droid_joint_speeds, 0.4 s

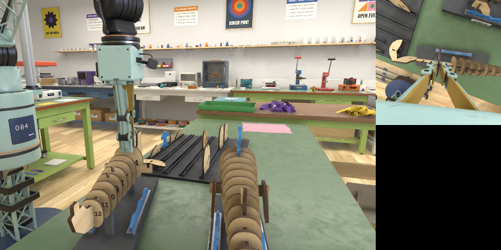R joints 20 50 86 1 44 -36, 861 -301 173, 0 1 -100, 26 -97 -1, 13. Torso joints 150. Camera 1202 -858 363, -29 93 -22, 95 30 0

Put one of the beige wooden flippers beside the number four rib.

[-0.02, -0.10, 0.00, 0.00, 0.09, 0.02, 0.93, 0.000]
